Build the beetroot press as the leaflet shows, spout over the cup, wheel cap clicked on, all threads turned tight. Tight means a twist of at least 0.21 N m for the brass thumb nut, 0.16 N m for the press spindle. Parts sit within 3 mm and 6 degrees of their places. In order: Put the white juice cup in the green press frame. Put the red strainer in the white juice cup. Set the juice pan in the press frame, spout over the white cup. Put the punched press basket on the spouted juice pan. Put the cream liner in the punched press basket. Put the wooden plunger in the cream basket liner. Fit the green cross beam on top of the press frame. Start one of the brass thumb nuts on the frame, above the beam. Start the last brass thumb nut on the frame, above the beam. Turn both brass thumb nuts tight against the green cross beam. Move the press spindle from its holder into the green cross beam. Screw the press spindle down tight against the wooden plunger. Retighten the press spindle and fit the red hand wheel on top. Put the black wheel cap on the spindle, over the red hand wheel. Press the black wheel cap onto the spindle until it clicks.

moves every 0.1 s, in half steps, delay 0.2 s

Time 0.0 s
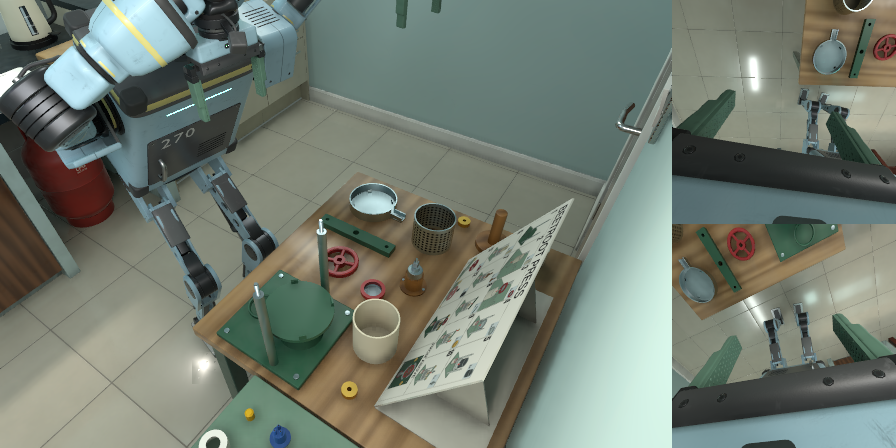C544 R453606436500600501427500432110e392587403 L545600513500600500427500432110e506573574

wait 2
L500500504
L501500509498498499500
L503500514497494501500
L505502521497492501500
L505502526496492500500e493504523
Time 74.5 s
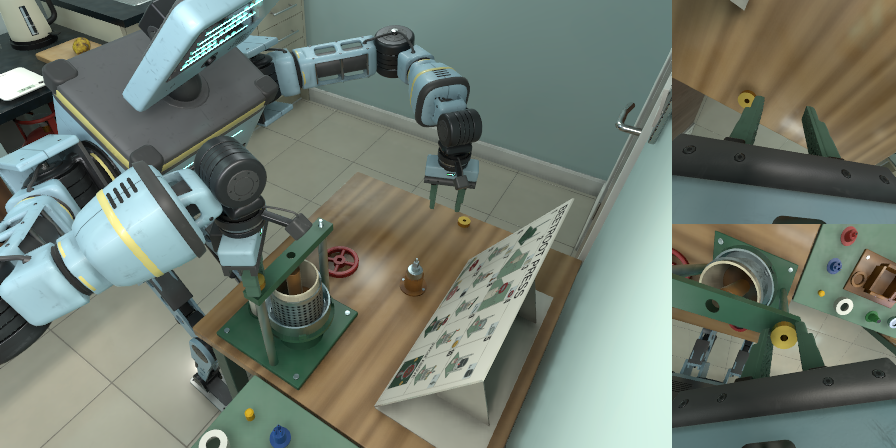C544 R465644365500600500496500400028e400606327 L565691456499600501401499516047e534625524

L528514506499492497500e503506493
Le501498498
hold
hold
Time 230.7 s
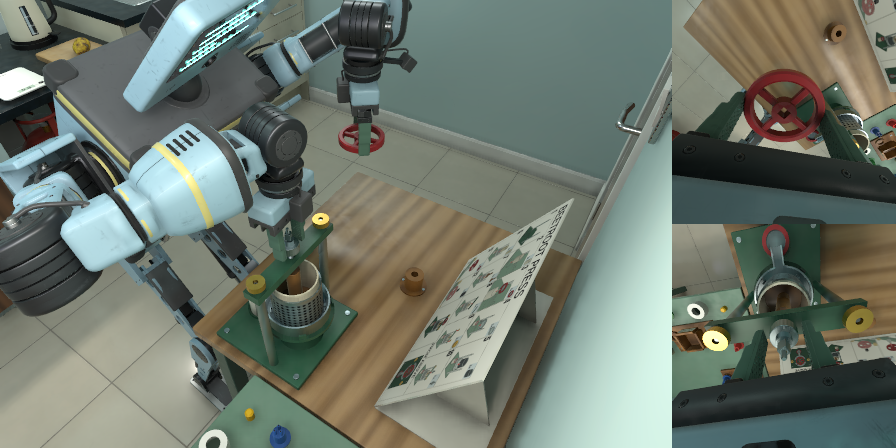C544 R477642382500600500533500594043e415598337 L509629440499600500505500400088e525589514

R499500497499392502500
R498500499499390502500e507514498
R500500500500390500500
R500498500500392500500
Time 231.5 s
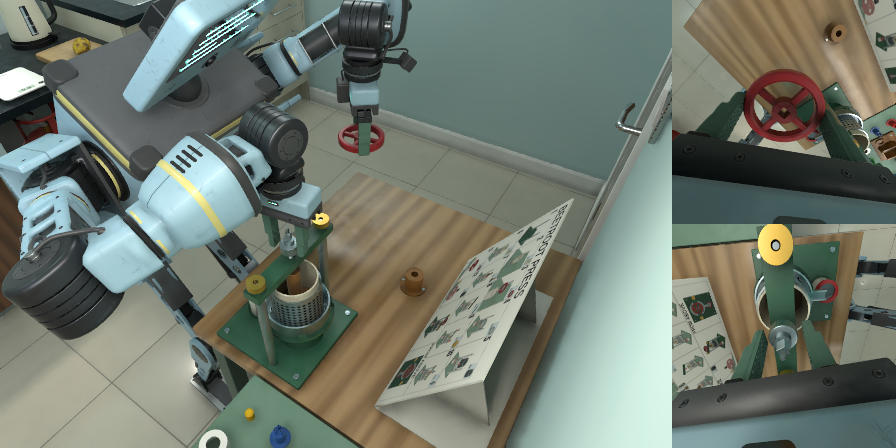C544 R477642382500600501401500515043e419608335 L509629440499600500505500400088e525589514

R501500498500392500500
R501500498499394502500e501494503
R500500500497396501500e496488500
R499498502498396499500
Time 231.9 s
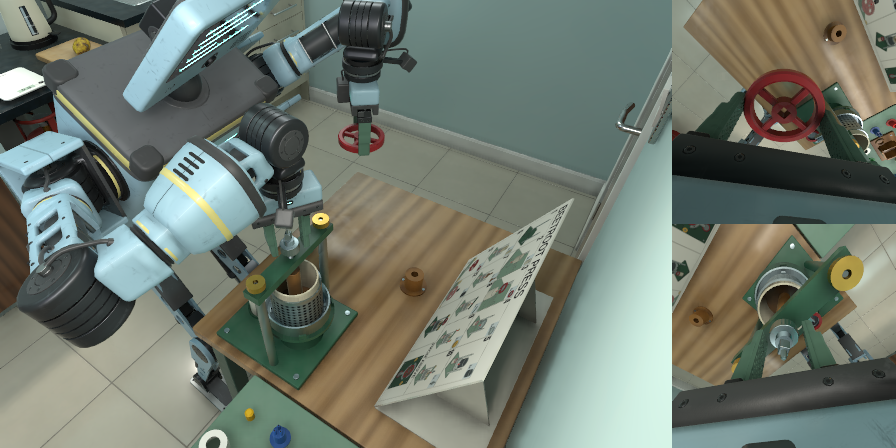C544 R478642382499600501422500437043e420610335 L509629440499600500505500400088e525589514

R500500500500396500500e503510499
R502502501502428501500e498498499
R500500500500470500500
hold
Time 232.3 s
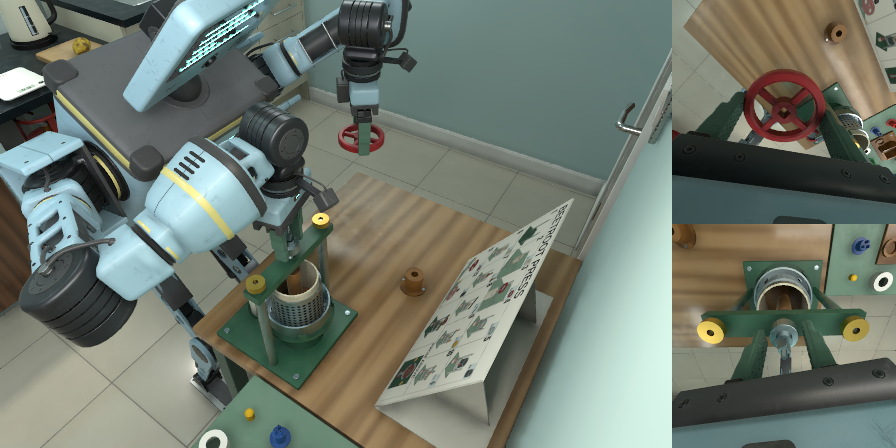C544 R478642382500600500477500403043e420610335 L509629440499600500505500400088e525589514

R500500500
R500500500500502500460
R500500500500500500460
R500500500500500500460
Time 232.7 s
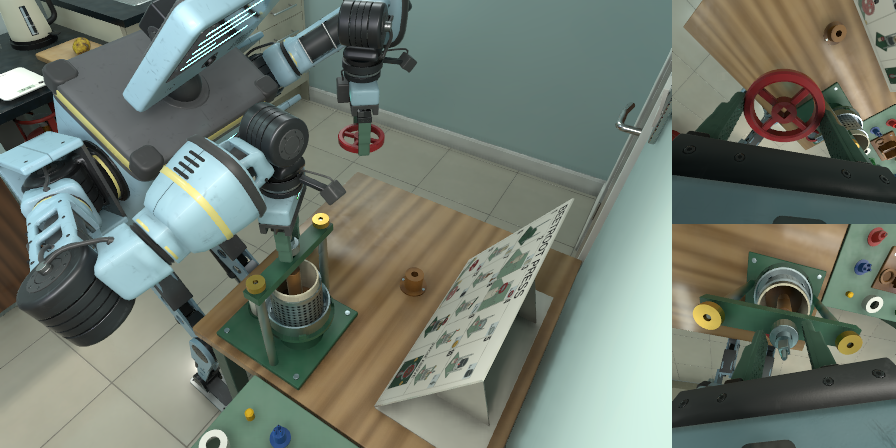C544 R478642382500600500483500401043e420610335 L509629440499600500505500400088e525589514

R500500500500500500490
R500500500500502500490
R500500500500534500490e495482502
R500500500500578500500
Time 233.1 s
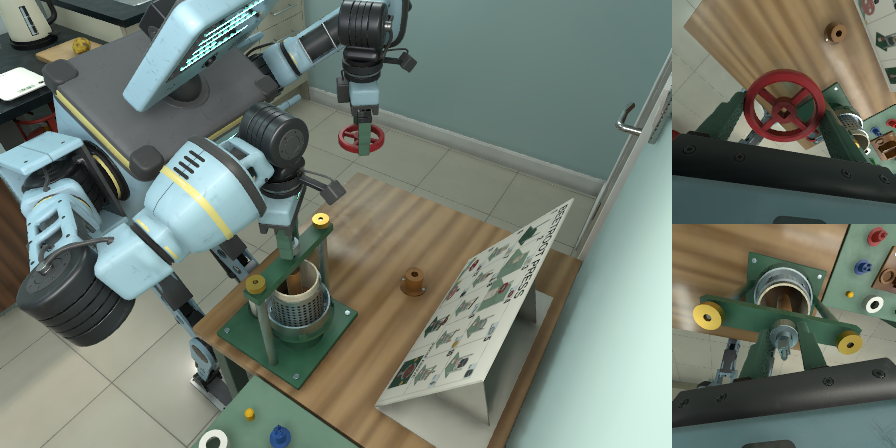C544 R478642382500600500483500401031e420610335 L509629440499600500505500400088e525589514

R500500500500602500500e490474503
R500500500500608500500
R498500499501608498500
R498500499501608498500e487482499
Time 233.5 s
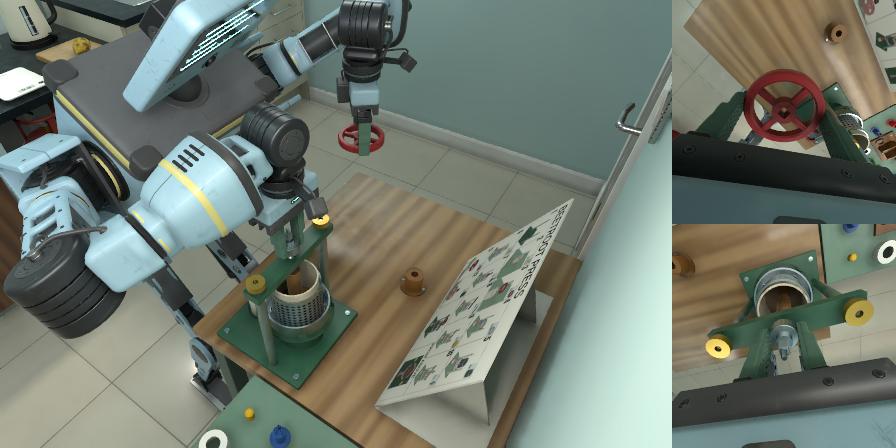C544 R478642382499600500424499435031e418605336 L509629440499600500505500400088e525589514

R498500499501610498500
R498500499501610498500e489478502
R498500499501610498500
R497500501501610498500e488476504
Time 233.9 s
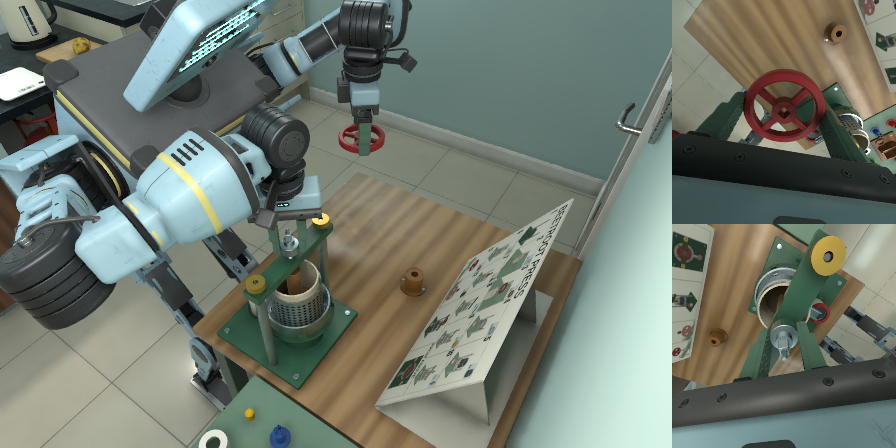C544 R478642382499600500401499512031e416600336 L509629440499600500505500400088e525589514

R497500501501608498500
R497500501500608500500
R497500501498610499500e490472509
R497500501498610499500
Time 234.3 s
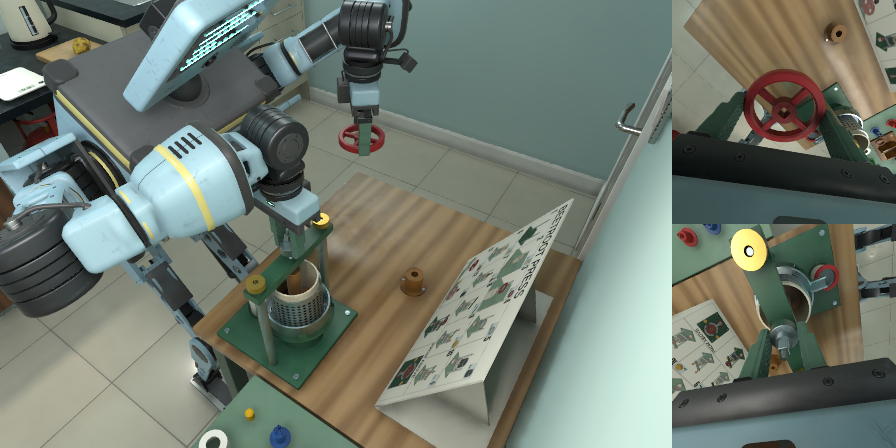C544 R478643382500600501451499587031e414596337 L509629440499600500505500400088e525589514

R497500501500608500500
R497500501500608500500e491472512
R499500502500608500500
R499500502500608500500
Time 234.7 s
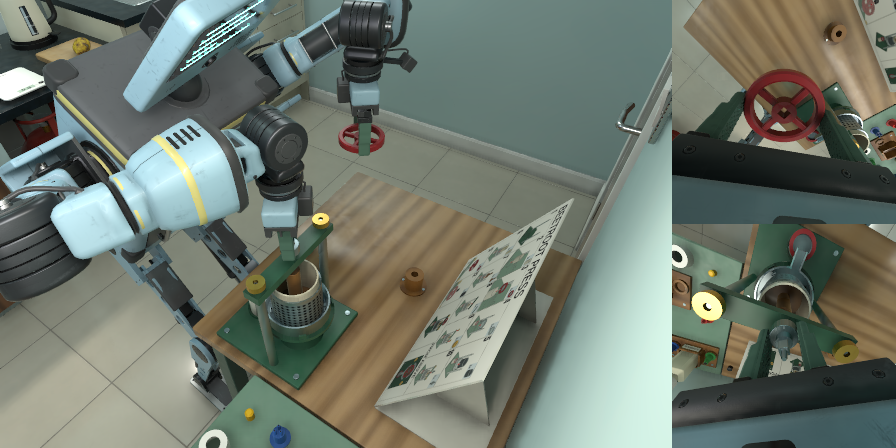C544 R478643382500600501532499595031e412590339 L509629440499600500505500400088e525589514

R499500502500610500500e492470516
R499500502500610500500
R499500502500608500500
R499500502500608500500e492468521
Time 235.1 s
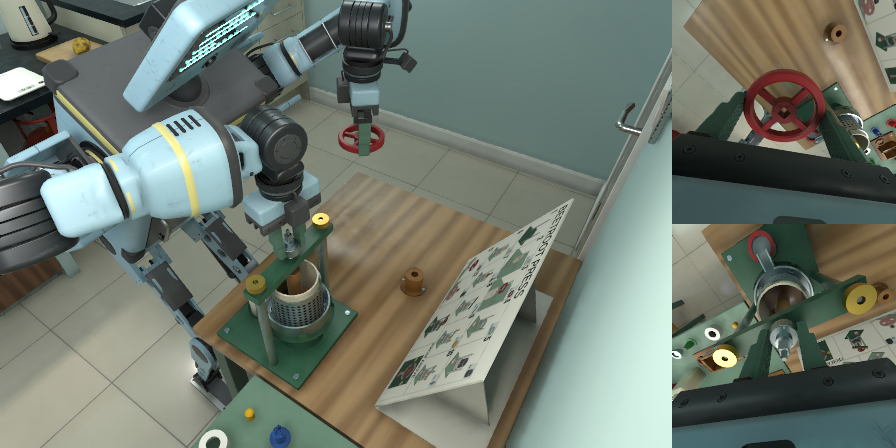C544 R478643382500600500587500550031e410584343 L509629440499600500505500400088e525589514

R499500502500610500500
R499500502500610500500
R500500500500608500500
R500500500500606500500
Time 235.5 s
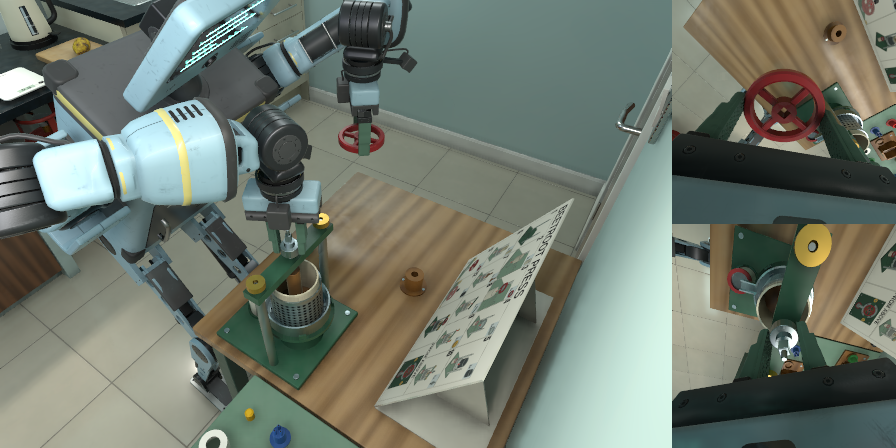C544 R478643382500600500595500469031e409577347 L509629440499600500505500400088e525589514

R500500500500576500500
R500500500500532500500
hold
hold
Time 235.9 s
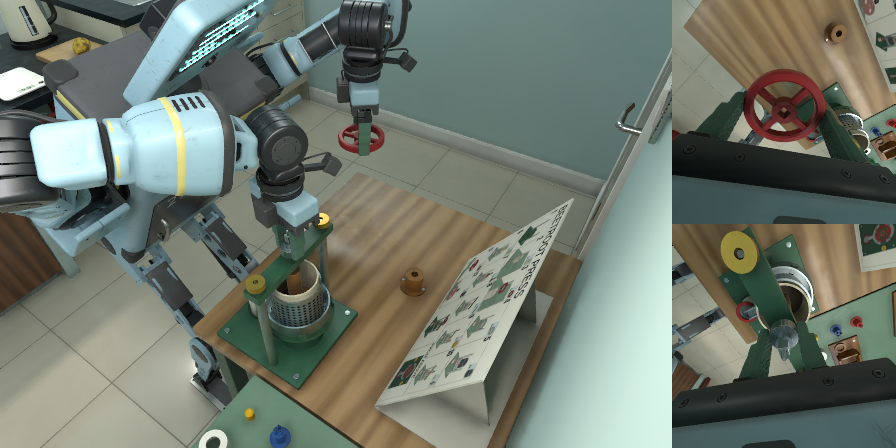C544 R478643382500600500565500424031e408573351 L509629440499600500505500400088e525589514

R500500500500500500512
hold
hold
hold
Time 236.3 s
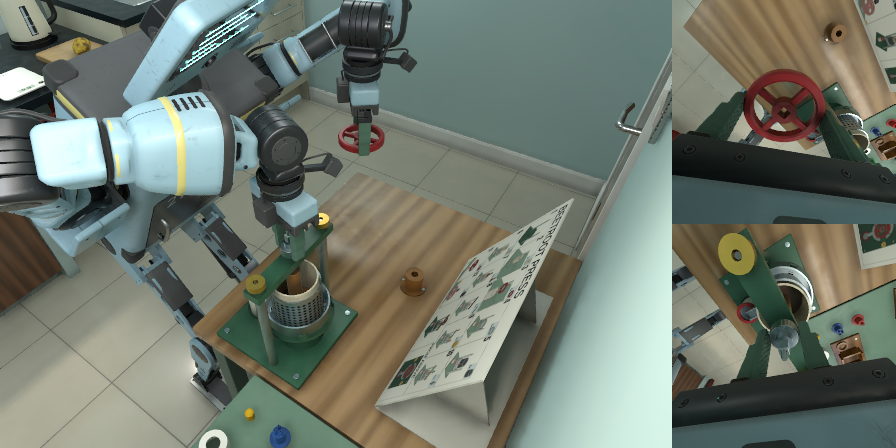C544 R478643382500600500565500424043e408573351 L509629440499600500505500400088e525589514

R500500500500486500500
R499500502500444500500e511550459
R499500502500408500500e525592435
R501502496500394500500e523588447
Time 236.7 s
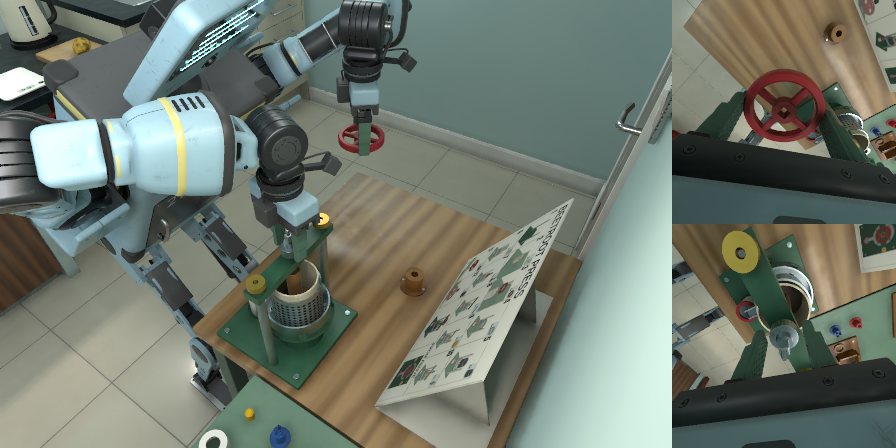C544 R478643383500600500584500446043e409578347 L509629440499600500505500400088e525589514

R501500496500392500500
R499500502500392500500
R499498502498392499500
R498500499500392500500
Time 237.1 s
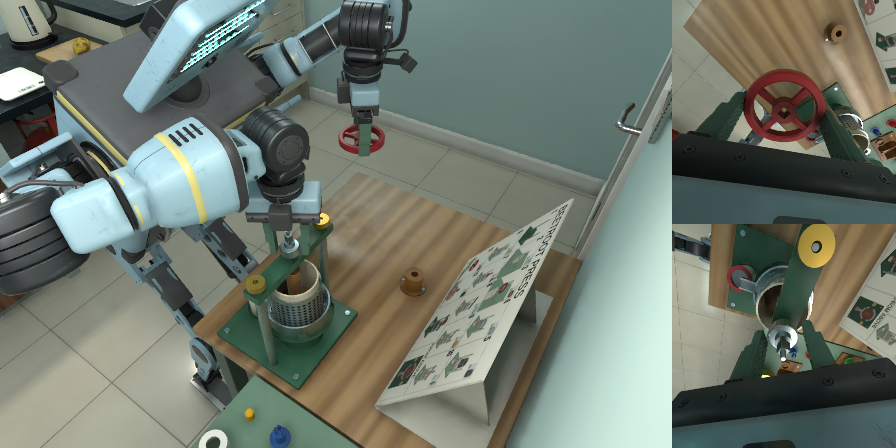C544 R478643382500600500599500515043e413592339 L509629440499600500505500400088e525589514

R498502499500392500500
R500502500500392500500e506514496
R500500500499394502500
R499498502499394502500e505512498
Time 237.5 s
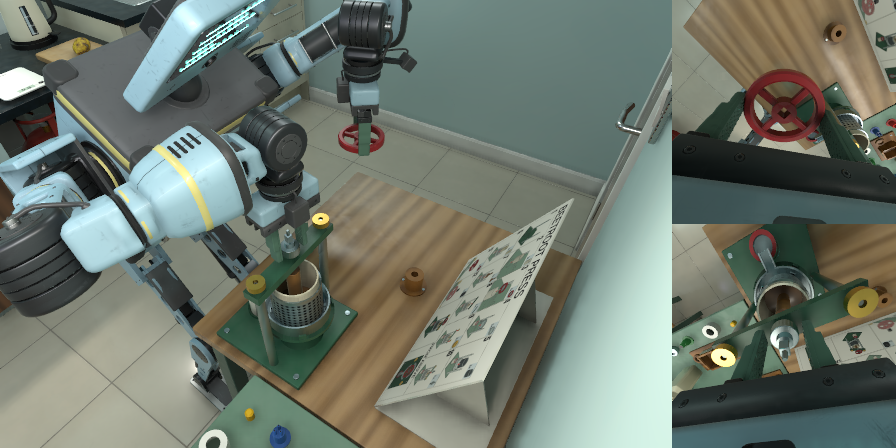C544 R478643382500600500548500588043e415597337 L509629440499600500505500400088e525589514

R500502500500392500500
R500500500500392500500
R498500499500392500500e506518496
R500500500500390500500
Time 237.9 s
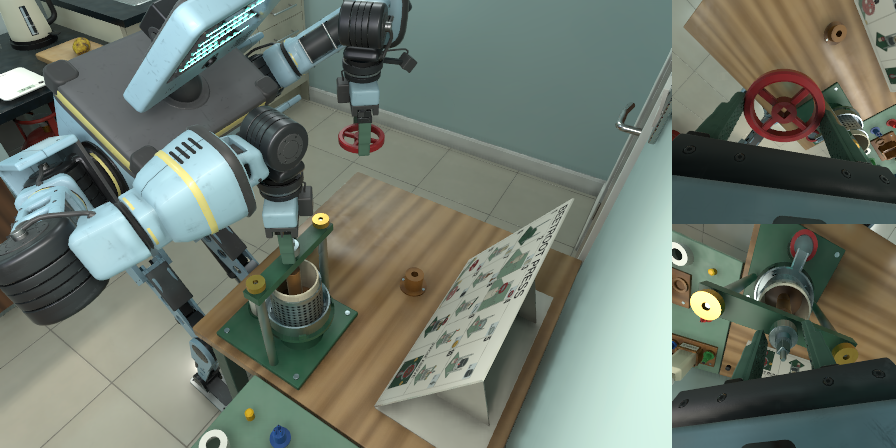C544 R477643382500600501469499595043e416601336 L509629440499600500505500400088e525589514

R500500500500390500500
R501502498499390502500
R501500498499392502500e509516499
R500500500500392500500
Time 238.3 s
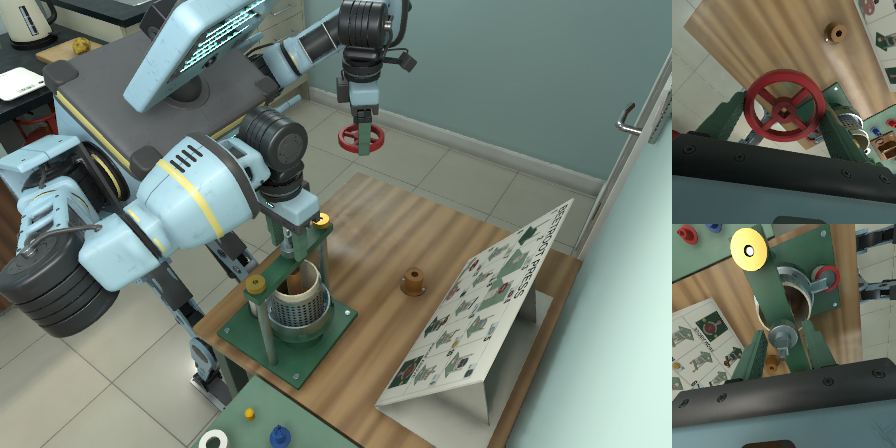C544 R477643382499600501413499550043e418606335 L509629440499600500505500400088e525589514

R500500500500390500500
R500500500500390500500
R502500501500392500500e504512500
R502500501499394502500
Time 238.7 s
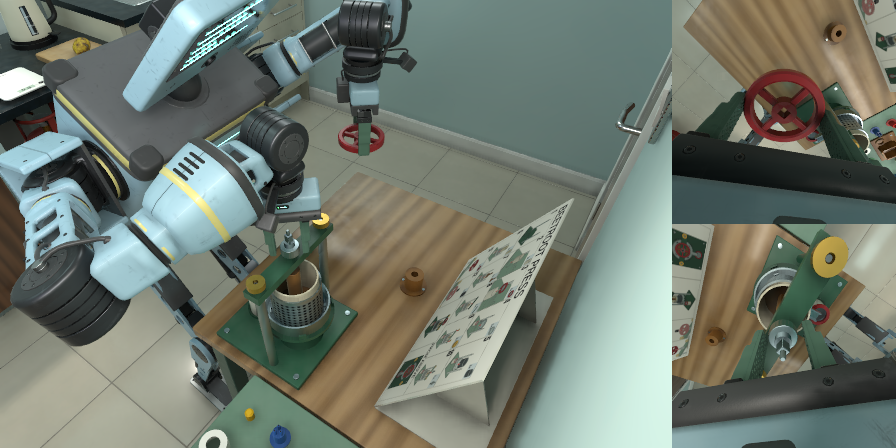C544 R478643382500600501409500460043e420610335 L509629440499600500505500400088e525589514

R500500500499394502500e499492502
R500500500500394500500
R500500500500400500500
R500502500500438500500e504504501
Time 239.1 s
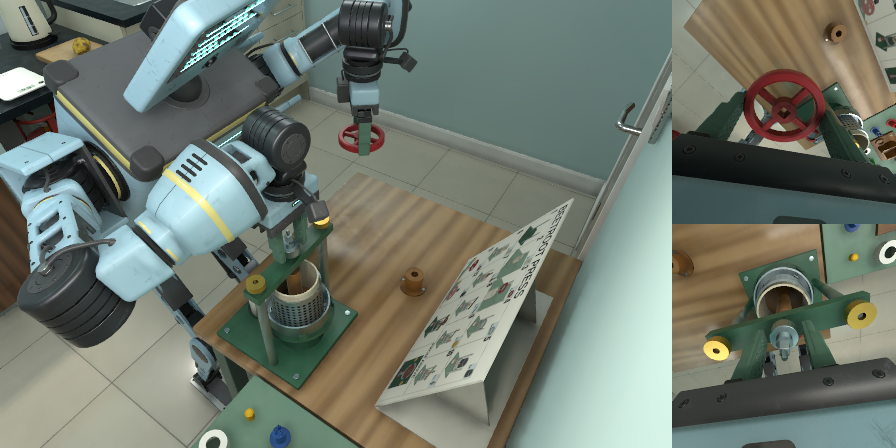C544 R478643382500600500457500410043e420610335 L509629440499600500505500400088e525589514

R502500501500478500500
hold
hold
R498500499500502500460
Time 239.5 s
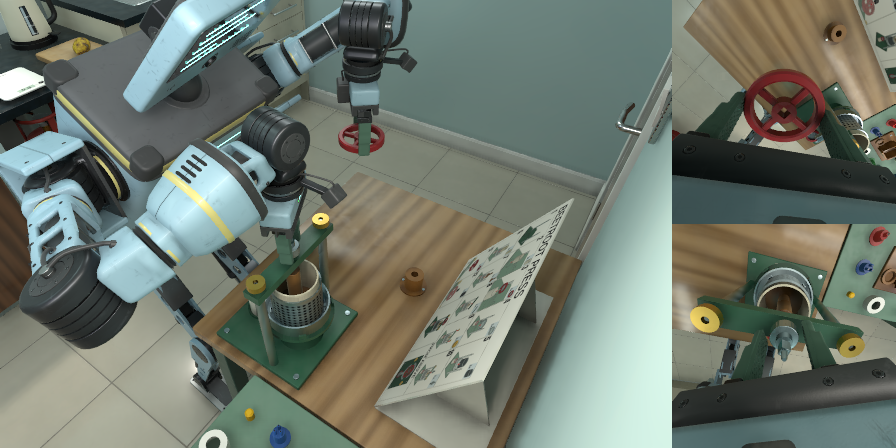C544 R478643382499600500484500401043e421611335 L509629440499600500505500400088e525589514

R500500500500500500460
R500500500500500500461
hold
R500500500500508500500
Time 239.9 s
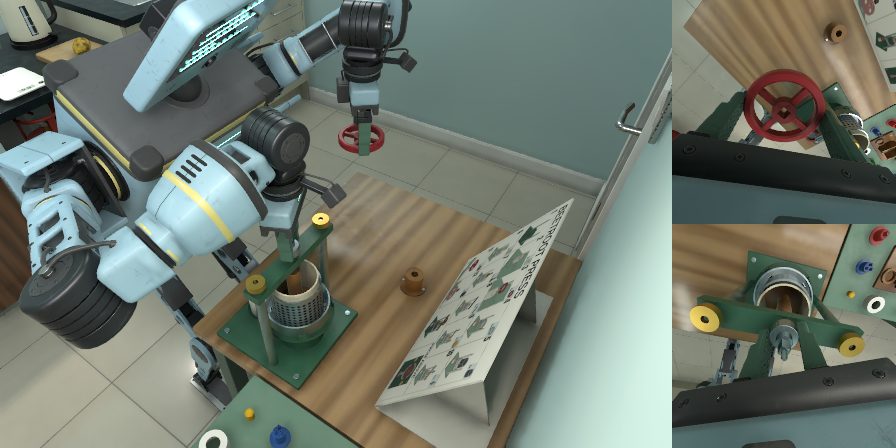C544 R478643382499600500483500401031e421611335 L509629440499600500505500400088e525589514

R500500500500546500500e493480502
R500500500500588500500
R500500500500606500500
R500500500500608500500
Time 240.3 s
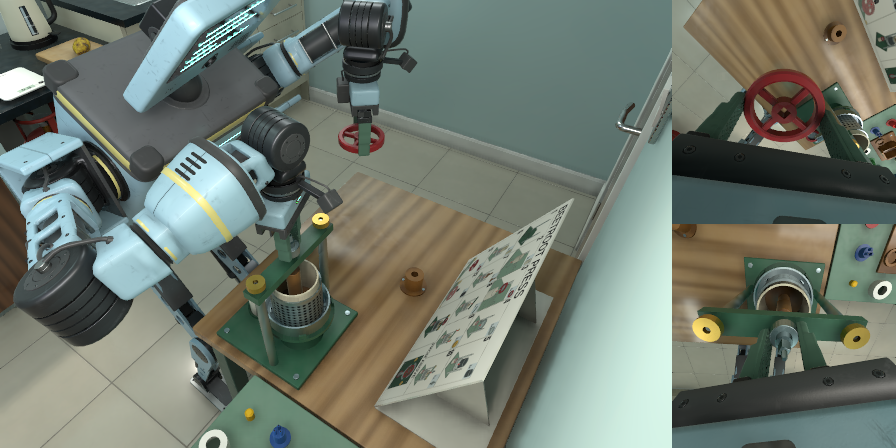C544 R478643382499600500451500413031e419608335 L509629440499600500505500400088e525589514

R498500499500608500500e487478499
R498500499500610500500
R498500499500610500500
R498500499500608500500e489478502
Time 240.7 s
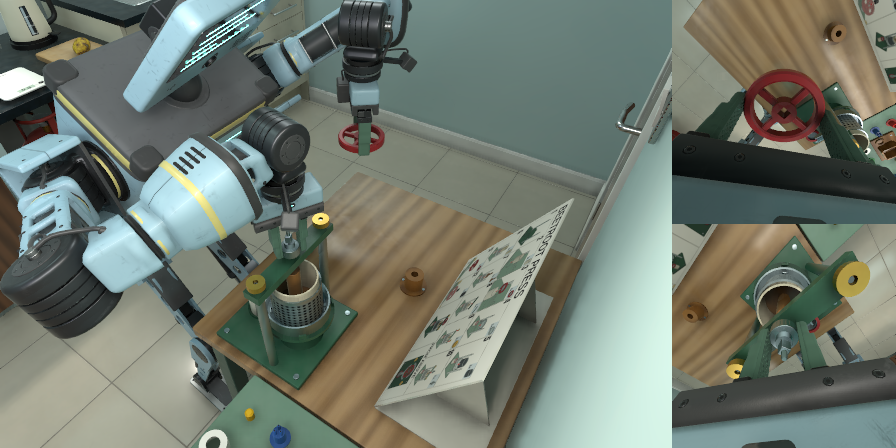C544 R478644382499600501401499488031e418604336 L509629440499600500505500400088e525588514

R498500499500608500500
R496500500498610499500
R496500500498610499500e490476505
R497500501500610500500
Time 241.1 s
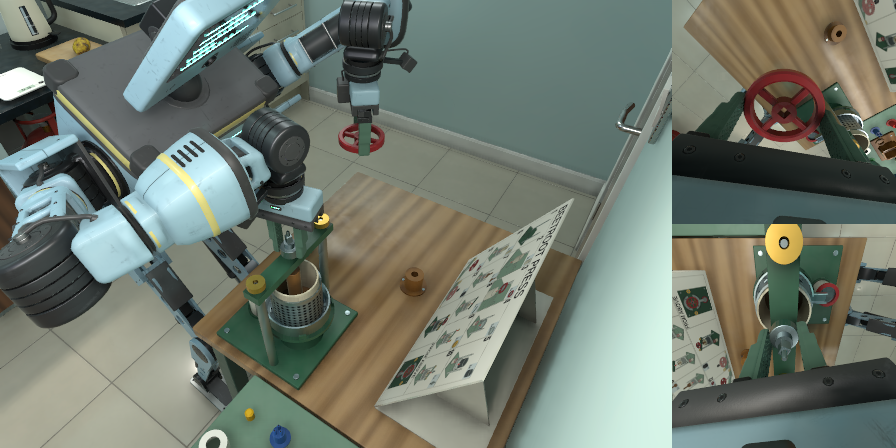C544 R478644382499600501424499565031e416600336 L510629440499600500505500400088e525589514

R497500501500610500500
R497500503500608500500e488472508
R497500503500608500500
R497500503500608500500
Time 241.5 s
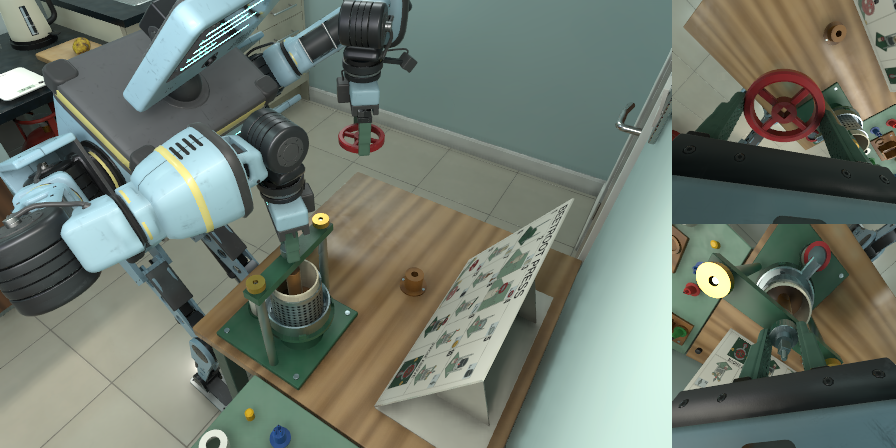C544 R478644382500600501497499600031e414594338 L509629440499600500505500400088e525589514

R497500503500610500500
R497500503500610500500e492468514
R499500504500608500500
R499500504500608500500
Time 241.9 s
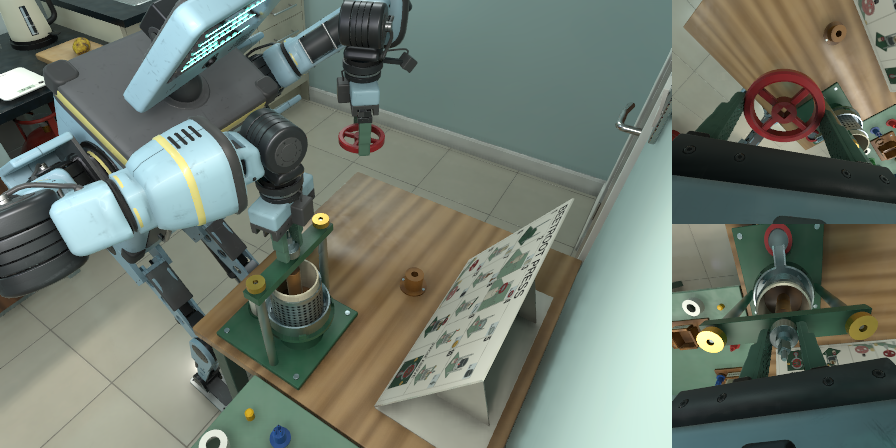C544 R478644382501600500564499577031e412589340 L509629440499600500505500400088e525589514

R499500504502610501500e494472517
R499500504502610501500
R500500504500608500500
R501500503500608500500e493468523
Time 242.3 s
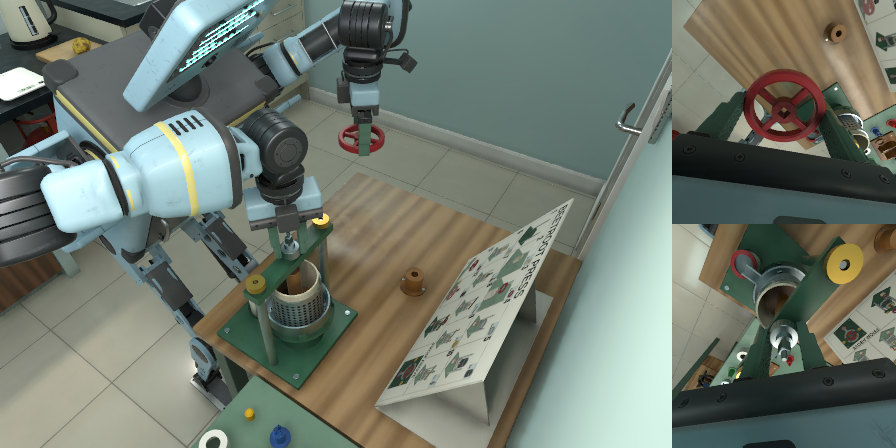C544 R478644382500600500600500494031e410583343 L509629440499600500505500400088e525589514

R501500503501608498500
R501500503501602498500
R501500503501564498500
hold
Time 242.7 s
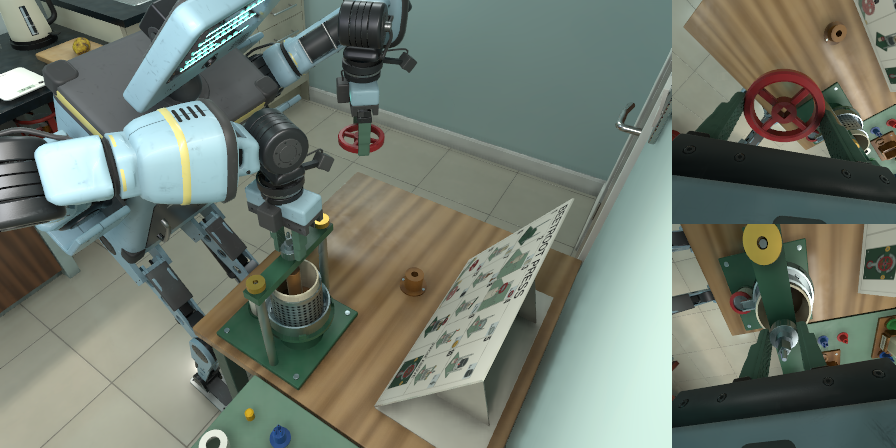C544 R478645382500600500572500431031e409576348 L509629440499600500505500400088e525589514

hold
hold
R501500503500500500512
hold
hold
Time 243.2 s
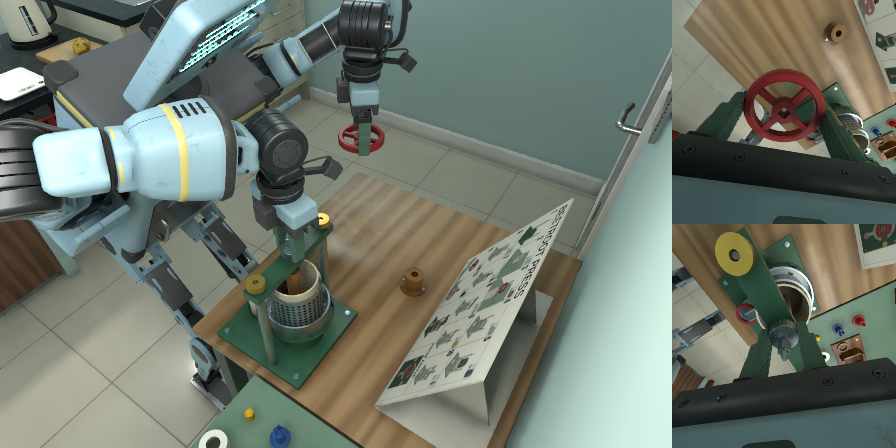C544 R478645382500600500565500424031e409575349 L509629440499600500505500400088e525589514

R500500500
R500500500500474500500e503520482
R500500500500430500500e514564452
R501500498500400500500e518580447
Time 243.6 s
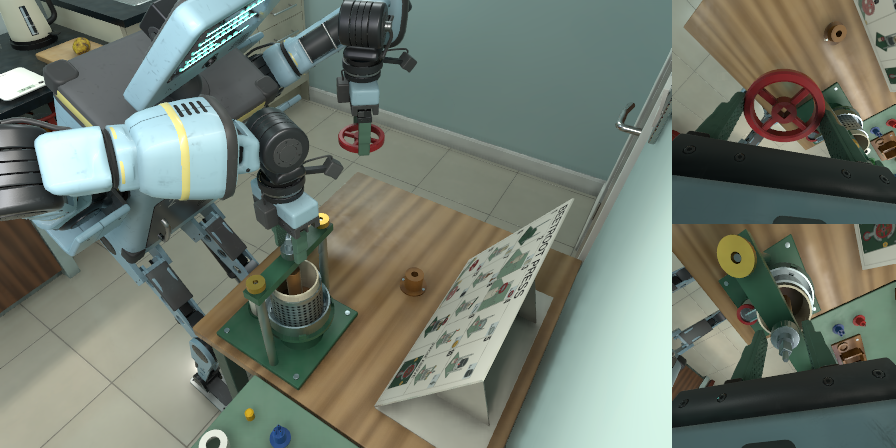C544 R478644382500600500570500429043e410577348 L509629440499600500505500400088e525589514

R499502497500392500500
R500500500500392500500
R499498502500392500500
R499500502500392500500
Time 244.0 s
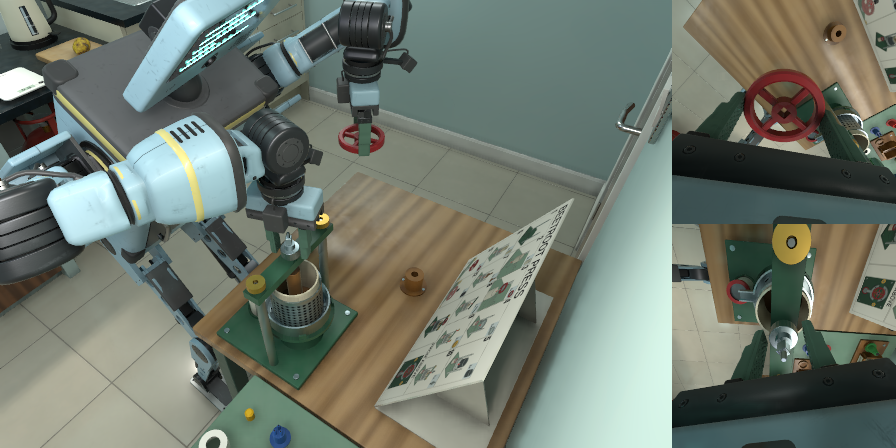C544 R478645382500600500599500490043e413590339 L509629440499600500505500400088e525589514

R498502499500390500500
R498500499498390499500e505518493
R500500500498392499500
R500500500500392500500e505512498
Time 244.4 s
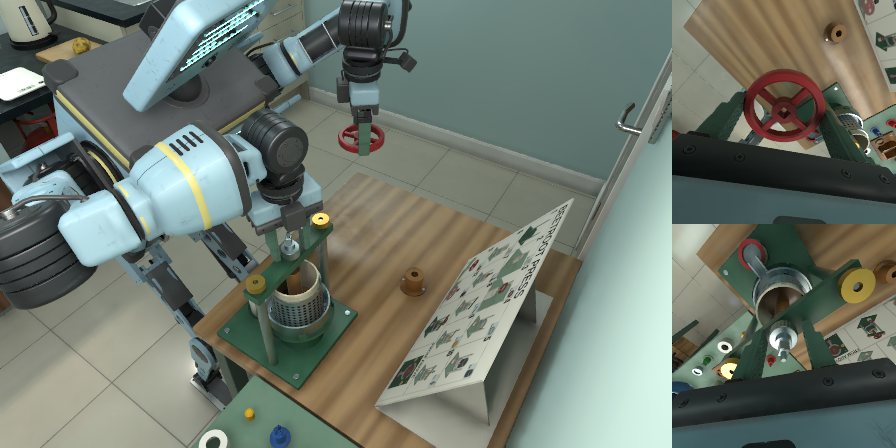C544 R477645382500600500567499574043e414596337 L509629440499600500505500400088e525589514

R500502500499394502500
R500500500500394500500
R500500500500394500500e508518497
R498500499500392500500
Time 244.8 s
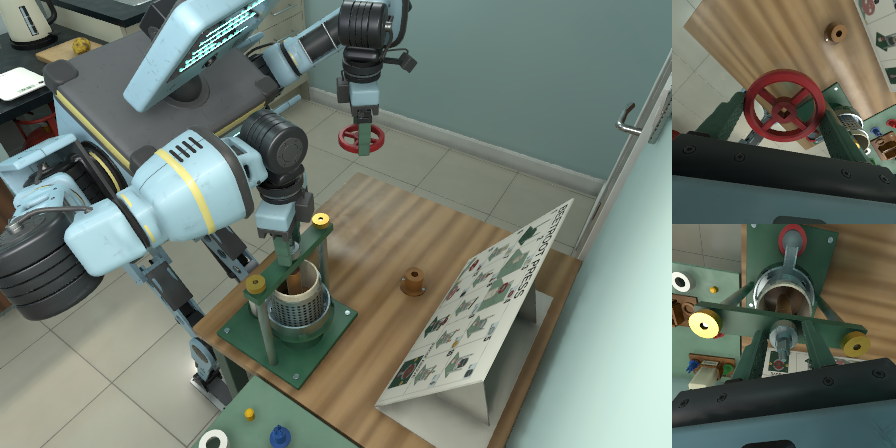C544 R478645382500600501492499600043e416600336 L509629440499600500505500400088e525589514

R498500499499390502500
R501500498499390502500e508520497
R503500499500392500500
R500500500500392500500
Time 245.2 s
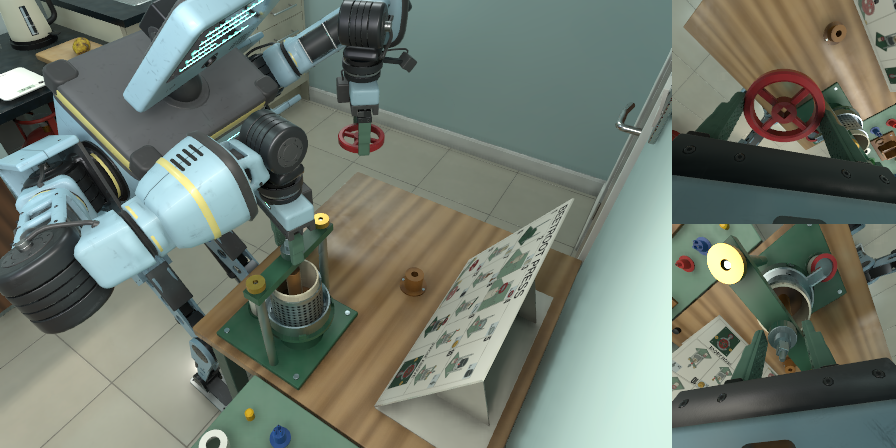C544 R477645382499600501428499569043e417604335 L509629440499600500505500400088e525589514

R500500500500390500500e505516498
R500500500500390500500
R500500500500392500500
R500500500499392502500
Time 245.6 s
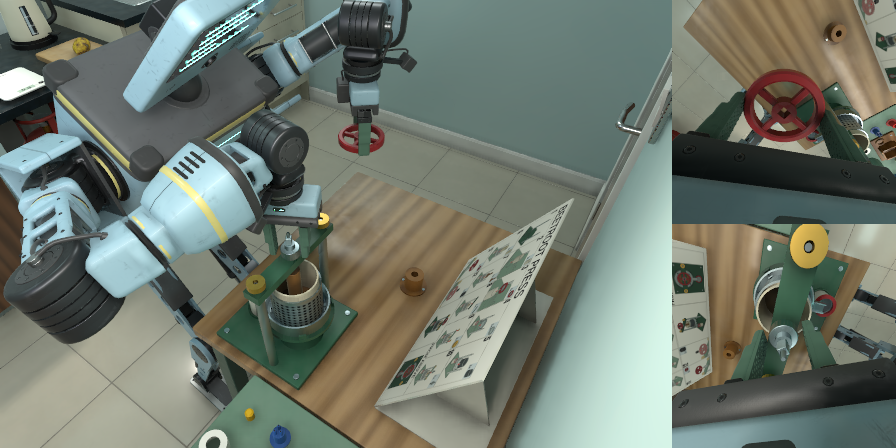C544 R477644382500600501401500483043e419608335 L509629440499600500505500400088e525589514

R502500501497390501500e506512500
R502500501500392500500
R500500500500394500500e496496499
R500500500500412500500
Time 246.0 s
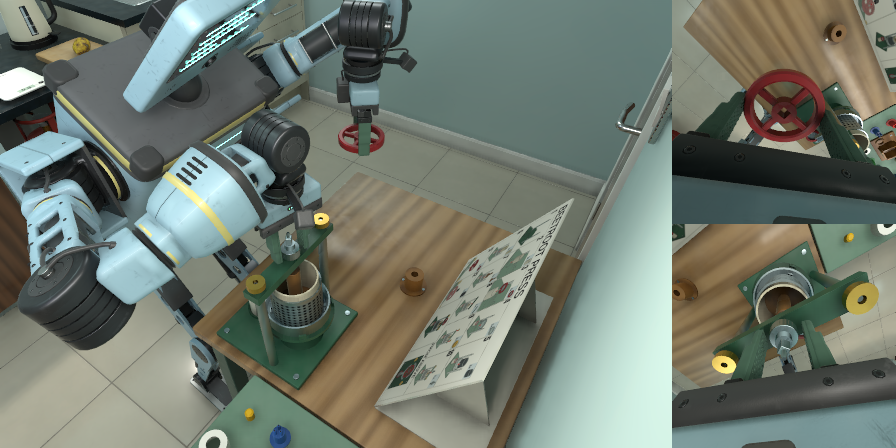C544 R478645382499600500437500422043e421612335 L509629440499600500505500400088e525589514

R500500500500454500500e499492502
R500500500500486500500
hold
hold
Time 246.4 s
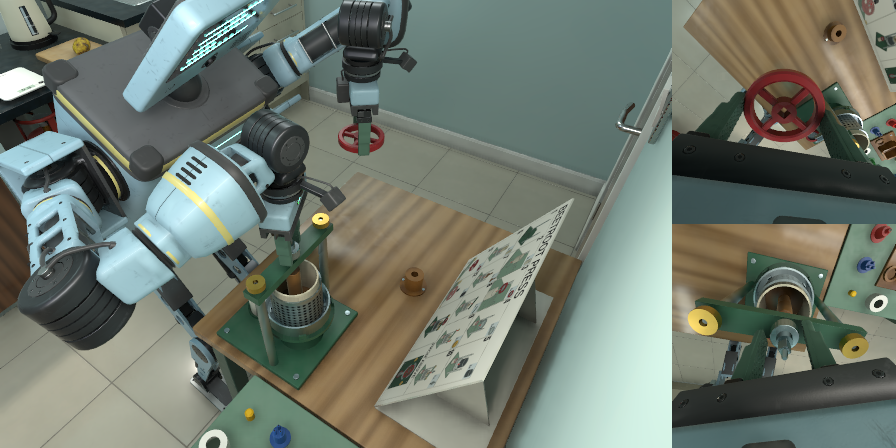C544 R478644382500600500484500401043e420610335 L509629440499600500505500400088e525589514

R500500500500502500460
R500500500500500500460
R500500500500500500460
hold
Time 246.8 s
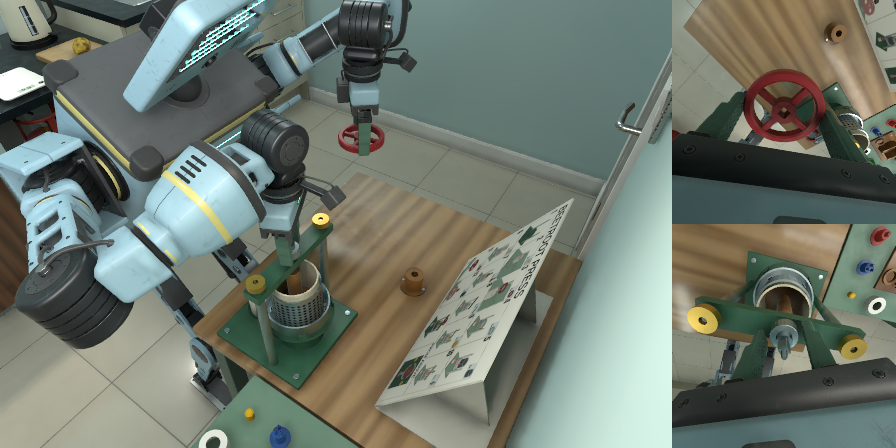C544 R478644382500600500484500401031e420610335 L509629440499600500505500400088e525589514

R500500500500518500500e495482502
R500502500500562500500e488464504
R500502500500598500500
R500502500500610500500
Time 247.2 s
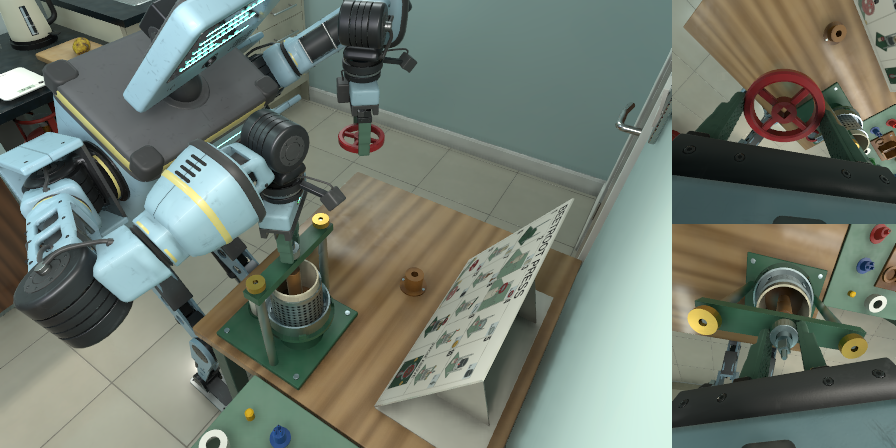C544 R478644382500600500472500404031e418606335 L509629440499600500505500400088e525589514

R500502500500612500500e492478503
R498502499500612500500
R498502499501612498500
R498502499501614498500e489480502
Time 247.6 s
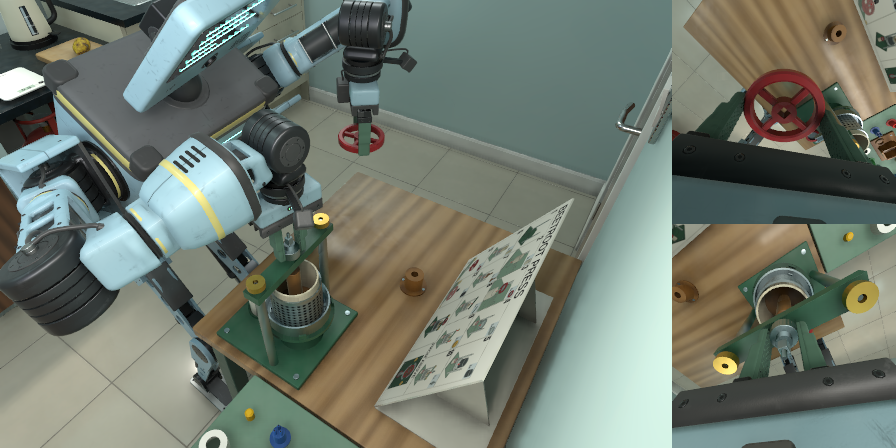C544 R478645382499600500406499466031e417602336 L509629440499600500505500400088e525589514

R497502501501612498500
R497502501501606498500
R497502501501604498500
R497502501500608500500
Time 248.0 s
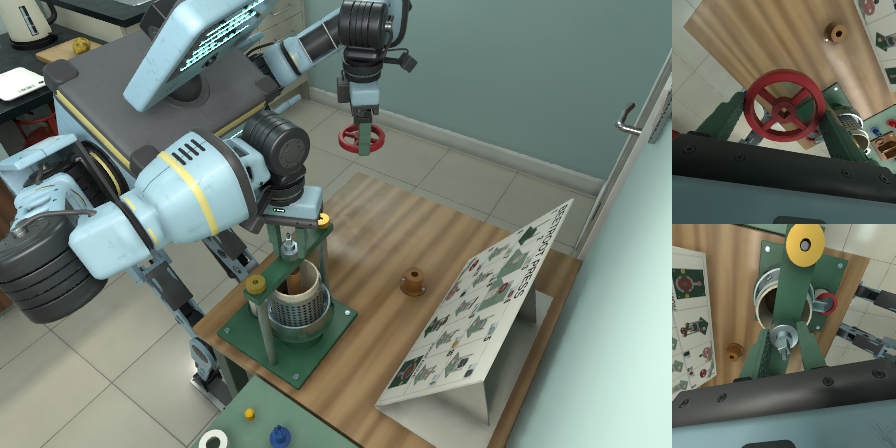C544 R478645382499600501408499539031e415598337 L509629440499600500505500400088e525589514

R497502501500610500500
R497502501500612500500
R497502501500612500500e492474510
R499502502500612500500
